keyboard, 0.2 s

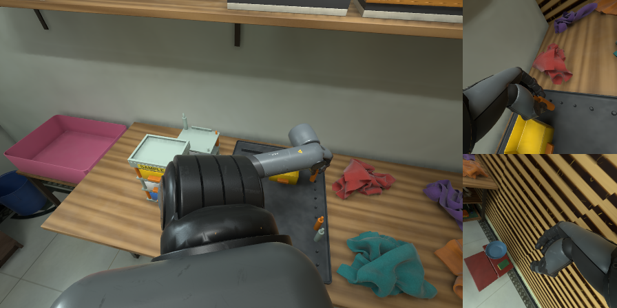R 420 414 -579, -1 100 3, 97 0 23, 28, tips 17 24 124, 25 69 125, 6 68 125, -13 41 67. L 311 629 538, 0 100 2, -87 1 -49, 8, tips 17 -35 122, 25 -60 124, 6 -59 124, -13 -42 56. Base. Head 80 45. Camera 749, 0 71 70, 100 0 0

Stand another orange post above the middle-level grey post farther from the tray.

R> x1 L> a39 r20 w8 e2 x8
